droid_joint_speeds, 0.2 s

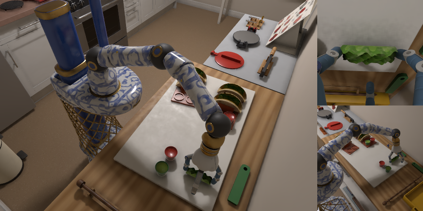R joints -13 67 -56 57 36 67 -4, 675 -176 52, 4 -31 -95, 92 -36 15, 100, tips 0 -65 146, 50 32 146, -43 25 147. Torso joints 528. Base. Camera 715 -507 785, -36 56 -74, 84 55 1

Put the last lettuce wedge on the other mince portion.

[-0.15, -0.32, -0.09, 0.10, -0.15, 0.22, 0.01, 0.40, 0.000, 0.000, 0.000, 0.000, 0.000, 0.000, 0.000, 0.000, 0.000, 0.000, 0.000, 0.000, 0.00]
